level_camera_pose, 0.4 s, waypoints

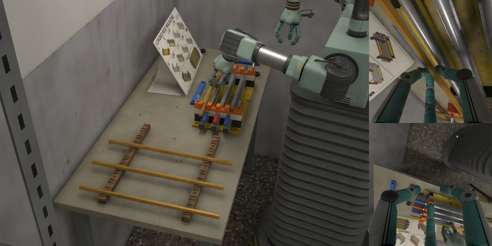R 465 884 1870, 0 100 0, -43 0 -90, 46, tips 0 -31 147, 27 15 147, -27 16 147. L 125 1033 1739, -39 91 12, 87 41 -28, 6, tips 0 19 146, 4 -4 146, -5 -4 146. Base. Camera 1119, 0 58 81, 100 0 0
R616721718500600500457500410046t500500500i500500500m500500500 L531758685461591512587541472006t500500500i500500500m500500500 B500500500

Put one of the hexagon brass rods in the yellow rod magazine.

R616721717500600500457500410046i500499500m501499500 L532759685461591512587541472031t500472482i468521468m531519470
